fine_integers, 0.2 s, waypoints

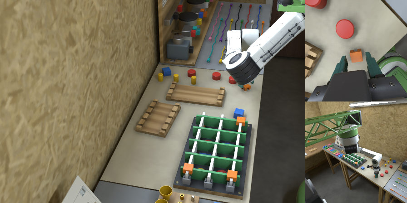R 553 -94 34, 0 0 -100, -68 -73 0, 50. Base. Camera 474 1520 1081, 25 -77 -59, -96 -28 -4
55251,-9445,3438,29194,-11504,12,4980,0,0,0

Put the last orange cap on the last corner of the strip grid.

55217,-9418,2619,29196,-11508,26,980,33,-17,3
